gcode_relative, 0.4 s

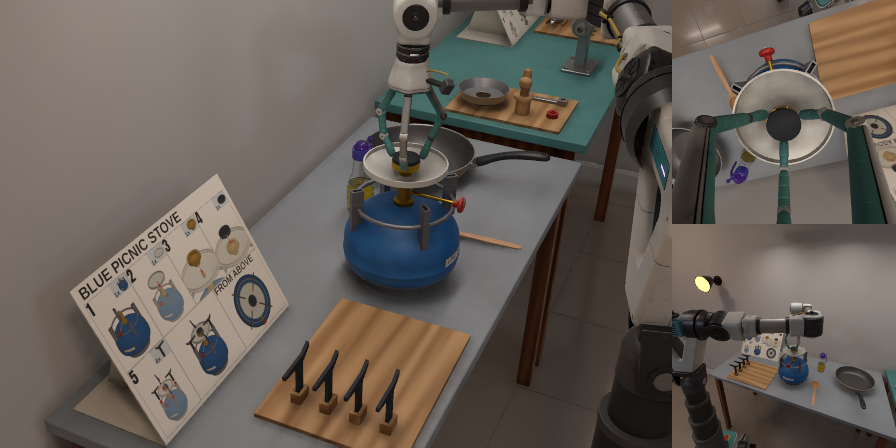R 400 -522 277, 0 0 -100, 89 46 0, 54, tips 0 -34 199, 29 16 199, -29 17 199. Base. Camera 309 1016 1089, 12 -84 -53, -99 -15 1

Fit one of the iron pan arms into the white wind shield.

G91 G1 X-0.3 Y-0.6 Z0.5 A0.0 B0.0 C0.0 S62.9
M100 (thumb) 0.0 -4.1 0.1
M100 (index) 4.1 2.7 0.1
M100 (middle) -2.4 1.2 0.0
